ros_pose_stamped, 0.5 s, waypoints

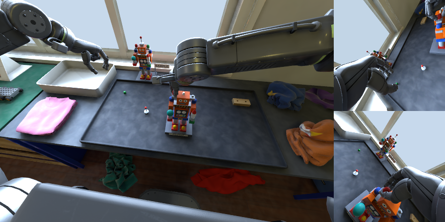R 462 30 240, 1 0 -100, 96 27 1, 8, tips 12 28 104, 20 49 105, 5 48 105, -9 36 47, -18 35 43. L 501 317 282, 0 -1 -100, -87 50 0, 27, tips 13 -19 104, 20 -60 106, 5 -59 105, -8 -34 56, -18 -33 50. Base. Camera 128 12 554, 61 8 -79, 14 -99 0
right_pose: {position: {x: 0.4619, y: 0.0304, z: 0.2396}, orientation: {x: 0.604, y: 0.797, z: 0.005, w: 0.005}}
right_gripper: {position: 0.0084}
right_thumb: {thumb_x: 0.0120, thumb_y: 0.0277, thumb_z: 0.1042}
right_index: {index_x: 0.0197, index_y: 0.0490, index_z: 0.1052}
right_middle: {middle_x: 0.0046, middle_y: 0.0482, middle_z: 0.1051}
right_ring: {ring_x: -0.0086, ring_y: 0.0362, ring_z: 0.0468}
right_little: {little_x: -0.0181, little_y: 0.0347, little_z: 0.0429}
left_pose: {position: {x: 0.5014, y: 0.3169, z: 0.2821}, orientation: {x: 0.500, y: -0.866, z: 0.003, w: 0.002}}
left_gripper: {position: 0.0274}
left_thumb: {thumb_x: 0.0127, thumb_y: -0.0194, thumb_z: 0.1043}
left_index: {index_x: 0.0203, index_y: -0.0595, index_z: 0.1057}
left_middle: {middle_x: 0.0052, middle_y: -0.0592, middle_z: 0.1052}
left_ring: {ring_x: -0.0083, ring_y: -0.0336, ring_z: 0.0560}
left_little: {little_x: -0.0180, little_y: -0.0329, little_z: 0.0504}
base: {forward: 0.0000, left: 0.0000, turn_left: 0.000}

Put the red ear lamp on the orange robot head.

right_pose: {position: {x: 0.4621, y: 0.0302, z: 0.2331}, orientation: {x: 0.604, y: 0.797, z: 0.005, w: 0.005}}
right_gripper: {position: 0.0000}
right_thumb: {thumb_x: 0.0134, thumb_y: 0.0402, thumb_z: 0.1002}
right_index: {index_x: 0.0181, index_y: 0.0422, index_z: 0.1030}
right_middle: {middle_x: 0.0051, middle_y: 0.0428, middle_z: 0.1029}
right_ring: {ring_x: -0.0087, ring_y: 0.0364, ring_z: 0.0464}
right_little: {little_x: -0.0178, little_y: 0.0347, little_z: 0.0430}
left_pose: {position: {x: 0.5014, y: 0.3168, z: 0.2821}, orientation: {x: 0.500, y: -0.866, z: 0.003, w: 0.002}}
left_gripper: {position: 0.0278}
left_thumb: {thumb_x: 0.0129, thumb_y: -0.0188, thumb_z: 0.1045}
left_index: {index_x: 0.0203, index_y: -0.0597, index_z: 0.1057}
left_middle: {middle_x: 0.0052, middle_y: -0.0594, middle_z: 0.1052}
left_ring: {ring_x: -0.0083, ring_y: -0.0337, ring_z: 0.0554}
left_little: {little_x: -0.0177, little_y: -0.0329, little_z: 0.0499}
base: {forward: -0.0001, left: 0.0000, turn_left: 0.000}
